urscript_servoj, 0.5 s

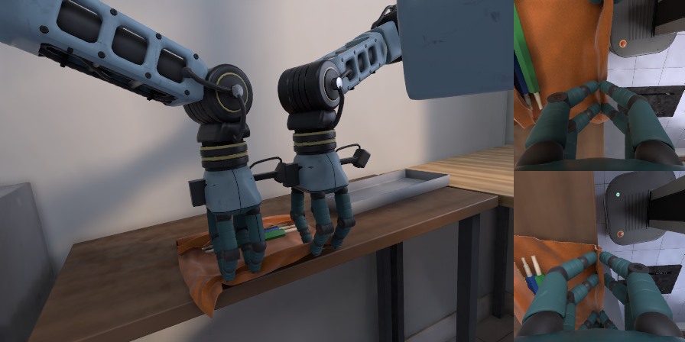R joints 87 6 -110 109 -99 72 114, 293 49 26, -2 0 -100, -99 16 2, 0, tips 19 -10 131, 19 7 132, -19 9 131, -19 -7 131. L joints 99 53 -126 133 -106 66 -108, 317 178 25, -2 0 -100, -99 16 2, 0, tips 19 7 132, 19 -9 131, -19 -4 131, -19 10 131. Torso joints 641. Base. Camera -17 326 216, 85 -49 -18, -51 -85 -11
servoj([1.5150, 0.1025, -1.9148, 1.9043, -1.7284, 1.2534, 1.9934]) # right
rq_move(254) # right
set_thumb([0.019, -0.010, 0.131]) # right
set_index([0.019, 0.007, 0.132]) # right
set_middle([-0.019, 0.009, 0.131]) # right
set_ring([-0.019, -0.007, 0.131]) # right
servoj([1.7225, 0.9336, -2.2005, 2.3235, -1.8499, 1.1487, -1.8790]) # left
rq_move(255) # left
set_thumb([0.019, 0.007, 0.132]) # left
set_index([0.019, -0.009, 0.131]) # left
set_middle([-0.019, -0.004, 0.131]) # left
set_ring([-0.019, 0.010, 0.131]) # left
set_torso([0.641])
set_base([0.000, 0.000, 0.0000])

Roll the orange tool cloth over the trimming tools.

servoj([1.4207, 0.1461, -1.8437, 1.8580, -1.5160, 1.2489, 1.8402]) # right
rq_move(255) # right
set_thumb([0.019, 0.004, 0.124]) # right
set_index([0.019, -0.015, 0.119]) # right
set_middle([-0.019, -0.011, 0.120]) # right
set_ring([-0.019, 0.014, 0.120]) # right
servoj([1.7007, 0.9041, -2.1734, 2.2604, -1.5558, 1.2480, -2.0114]) # left
set_thumb([0.019, -0.008, 0.124]) # left
set_index([0.019, 0.012, 0.121]) # left
set_middle([-0.019, 0.015, 0.120]) # left
set_ring([-0.019, -0.009, 0.121]) # left
set_base([0.000, 0.000, -0.0005])
